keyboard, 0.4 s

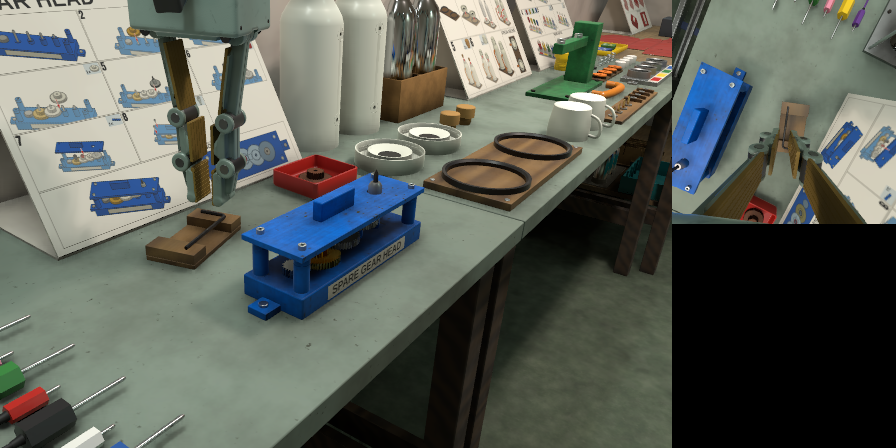R -131 253 644, 1 100 0, -95 1 31, 18. Base. Camera 331, 2 42 91, 100 -4 0

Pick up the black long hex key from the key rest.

> f7
